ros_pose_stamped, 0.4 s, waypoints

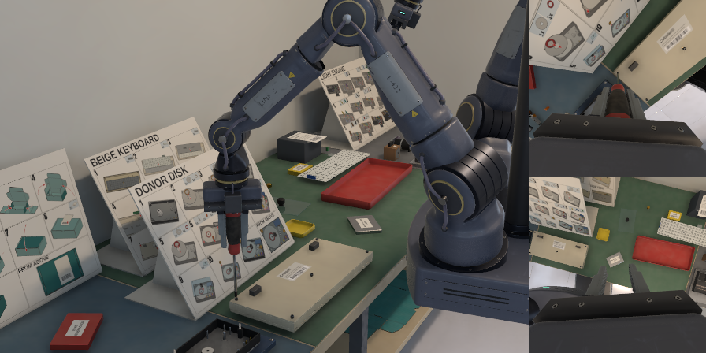R 327 -327 464, 39 5 -92, 15 -99 1, 38. L 492 232 171, 1 0 -100, -89 -46 0, 29. Base. Camera -45 1360 754, 36 -87 -34, -93 -37 -2
right_pose: {position: {x: 0.3274, y: -0.3268, z: 0.4637}, orientation: {x: -0.977, y: -0.075, z: -0.200, w: 0.012}}
right_gripper: {position: 0.0383}
left_pose: {position: {x: 0.4917, y: 0.2315, z: 0.1711}, orientation: {x: -0.855, y: 0.519, z: -0.004, w: 0.001}}
left_gripper: {position: 0.0288}
base: {forward: 0.0000, left: 0.0000, turn_left: 0.000}

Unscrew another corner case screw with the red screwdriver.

right_pose: {position: {x: 0.3276, y: -0.3272, z: 0.4634}, orientation: {x: -0.977, y: -0.075, z: -0.199, w: 0.012}}
left_pose: {position: {x: 0.4938, y: 0.2313, z: 0.1714}, orientation: {x: -0.515, y: 0.857, z: -0.004, w: 0.001}}
left_gripper: {position: 0.0005}
